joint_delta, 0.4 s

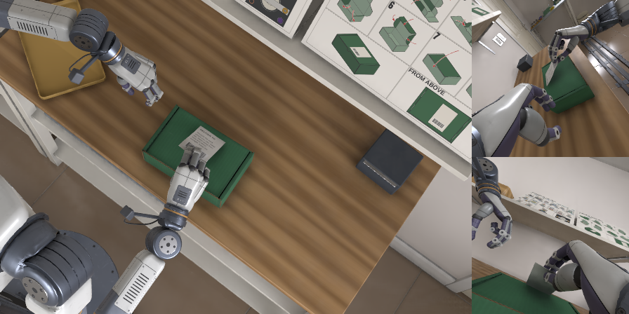R joints -26 13 5 121 131 -14 -107, 470 -214 992, 84 34 -42, 45 0 89, 0, tips 15 42 124, 23 54 125, 6 53 126, -10 43 56, -22 42 51. L joints 71 31 -80 100 83 -52 -14, 508 -24 1000, 1 -7 -100, -21 98 -7, 36, tips 15 -21 124, 23 -72 125, 6 -73 126, -10 -40 66, -21 -39 60. Torso joints 777. Base. Camera 66 -520 2385, 31 15 -94, 60 -80 7

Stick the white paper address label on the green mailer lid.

R509740359547549770576500t501509497i499495498m500495498r500499500l500500500 L523371472410476495528500t500500500i500500500m500500500r500500500l500500500 T501 B500500500
